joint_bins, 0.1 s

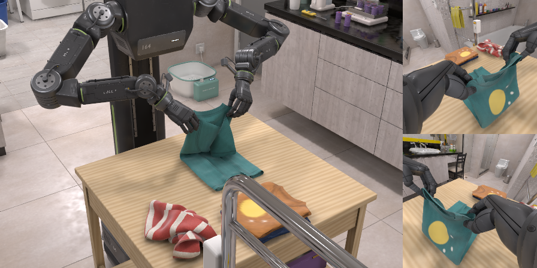R joints 43 55 -63 126 47 -48 67, 439 -74 979, -12 53 -84, 97 22 0, 0, tips 13 35 103, 17 48 105, 4 48 105, -11 43 102, -24 45 92. L joints 44 54 -63 125 48 -48 66, 440 68 980, -13 -52 -84, -97 24 0, 0, tips 13 -35 103, 18 -48 105, 4 -48 105, -10 -43 103, -24 -45 92. Torso joints 791. Base. Camera 1651 -850 1776, -72 48 -50, 56 83 -1

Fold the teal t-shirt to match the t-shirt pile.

128 128 128 128 127 128 129 0 128 128 128 128 128 128 128 128 128 128 128 128 128 128 128 128 128 128 128 128 128 128 0 128 128 128 128 128 128 128 128 128 128 128 128 128 128 128 128 129 128 128
